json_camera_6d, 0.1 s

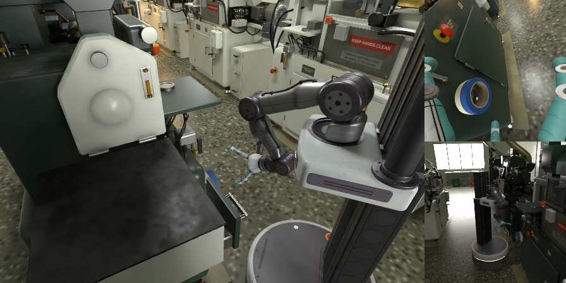R 111 88 1056, -63 4 77, 57 70 43, 119, tips 0 -87 111, 75 44 111, -75 44 111. Camera 1287, -2 -82 -57
{"arm": {"position": [0.111, 0.088, 1.056], "rotation": [0.524, -0.715, 0.463, 0.569, 0.698, 0.434], "gripper": 0.119, "thumb": [0.000, -0.087, 0.111], "index": [0.075, 0.044, 0.111], "middle": [-0.075, 0.044, 0.111]}}

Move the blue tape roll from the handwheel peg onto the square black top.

{"arm": {"position": [0.112, 0.106, 1.069], "rotation": [0.523, -0.715, 0.463, 0.569, 0.698, 0.434], "gripper": 0.119, "thumb": [0.000, -0.087, 0.111], "index": [0.076, 0.044, 0.111], "middle": [-0.076, 0.044, 0.111]}}
